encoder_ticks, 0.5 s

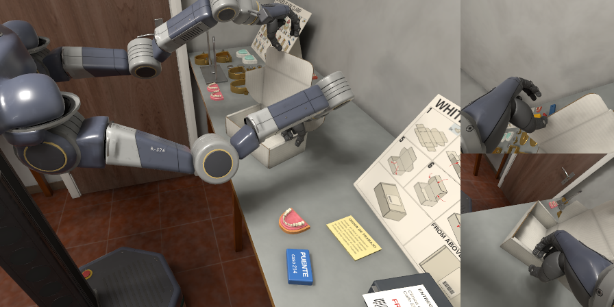R joints 23 76 -22 29 62 -102 -97, 638 -258 91, 15 3 -99, -3 100 3, 23, tips 15 27 124, 21 66 126, 4 66 125, -12 67 122, -27 69 110. L joints -23 91 -37 36 -4 -71 44, 723 -105 321, 50 2 -87, -87 -3 -50, 45, tips 15 -17 124, 24 -77 125, 6 -77 125, -10 -41 66, -22 -39 59. Torso joints 534. Base. Camera 123 -757 598, 40 67 -62, 84 -54 -3
2304,2918,1797,2382,2759,890,949,23,15,27,124,21,66,126,4,66,125,-12,67,122,-27,69,110,1781,3086,1627,2460,2003,1242,2552,45,15,-17,124,24,-77,125,6,-77,125,-10,-41,66,-22,-39,59,534,0,0,2048

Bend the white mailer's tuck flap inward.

2300,2905,1786,2373,2745,905,939,31,15,27,124,23,81,128,4,66,125,-12,66,121,-27,69,110,1777,3090,1627,2441,2002,1256,2554,45,15,-17,124,24,-77,125,6,-77,125,-10,-40,65,-21,-39,59,533,0,0,2048
